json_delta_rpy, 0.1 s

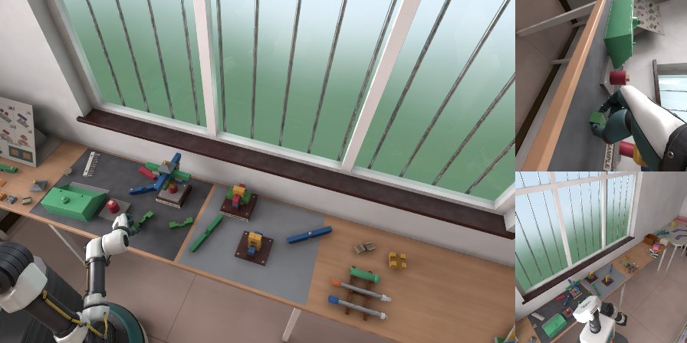R 386 -313 19, 49 -42 -77, 65 76 1, 9, tips 15 28 124, 15 62 126, 7 44 69, -10 40 61, -21 40 55. Base. Camera -316 -753 1228, 64 -5 -77, -4 -100 4

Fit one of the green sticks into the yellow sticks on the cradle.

{"arm": {"position": {"x": 0.0, "y": 0.4, "z": 1.8}, "grip": 0.00}}
